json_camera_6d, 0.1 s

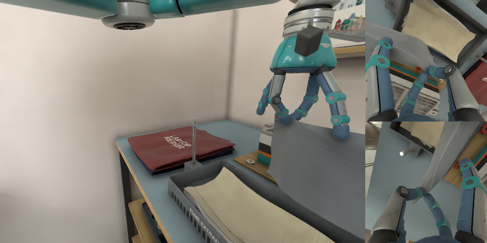R 276 35 132, 0 96 26, 97 -6 24, 0, tips 0 -10 121, 75 0 122, 0 3 118, -80 0 121. L 184 -5 286, 0 97 25, -97 6 -24, 0, tips 0 9 121, 75 0 122, 0 -3 119, -75 0 122. Base. Head 39 15. Camera 271, 0 -97 -26
{"right": {"position": [0.276, 0.035, 0.132], "rotation": [-0.245, -0.255, 0.935, 0.969, -0.062, 0.237], "gripper": 0.000, "thumb": [0.000, -0.010, 0.121], "index": [0.075, 0.000, 0.122], "middle": [0.000, 0.003, 0.118], "ring": [-0.080, 0.000, 0.121]}, "left": {"position": [0.184, -0.005, 0.286], "rotation": [0.244, 0.244, -0.939, -0.970, 0.059, -0.237], "gripper": 0.000, "thumb": [0.000, 0.009, 0.121], "index": [0.075, 0.000, 0.122], "middle": [0.000, -0.003, 0.119], "ring": [-0.075, 0.000, 0.122]}, "base": [0.000, 0.000, 0.000], "head": [0.679, 0.261]}

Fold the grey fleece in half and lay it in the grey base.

{"right": {"position": [0.255, 0.025, 0.166], "rotation": [-0.246, -0.259, 0.934, 0.969, -0.063, 0.238], "gripper": 0.000, "thumb": [0.000, 0.010, 0.108], "index": [0.075, 0.000, 0.122], "middle": [0.000, -0.020, 0.100], "ring": [-0.084, 0.000, 0.117]}, "left": {"position": [0.162, -0.015, 0.321], "rotation": [0.245, 0.245, -0.938, -0.970, 0.058, -0.238], "gripper": 0.000, "thumb": [0.000, -0.010, 0.108], "index": [0.076, 0.000, 0.122], "middle": [0.000, 0.020, 0.100], "ring": [-0.075, 0.000, 0.122]}, "base": [0.000, 0.000, 0.000], "head": [0.679, 0.261]}
